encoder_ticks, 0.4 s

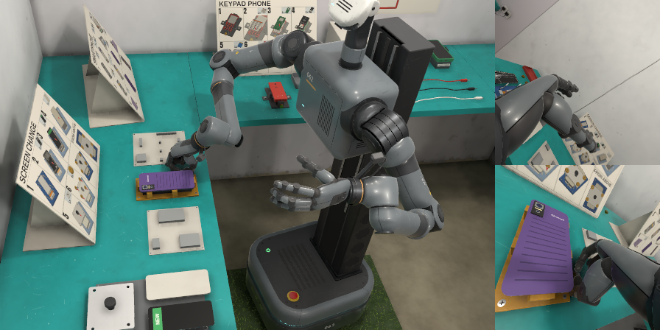R joints 42 50 -68 121 25 -102 116, 507 -146 0, -2 2 -100, 74 -67 -3, 1, tips 17 34 107, 25 58 109, 6 44 68, -13 41 60. L joints -28 26 49 139 -82 44 -123, 392 318 380, 60 -79 10, -80 -60 -1, 96, tips 17 13 122, 29 -106 124, 6 -107 125, -18 -107 121. Torso joints 593. Base. Camera 855 1019 1164, -33 -66 -68, -92 39 7
2522,2615,1276,3419,2328,886,3368,1,17,34,107,25,58,109,6,44,68,-13,41,60,1733,2339,2607,3635,1115,2543,654,96,17,13,122,29,-106,124,6,-107,125,-18,-107,121,593,0,0,2048

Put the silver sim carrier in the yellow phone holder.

2506,2696,1315,3487,2346,930,3299,0,18,37,106,25,55,107,6,45,65,-13,41,58,1732,2339,2607,3636,1114,2543,656,96,17,13,122,29,-106,124,6,-107,125,-18,-107,121,593,0,0,2048
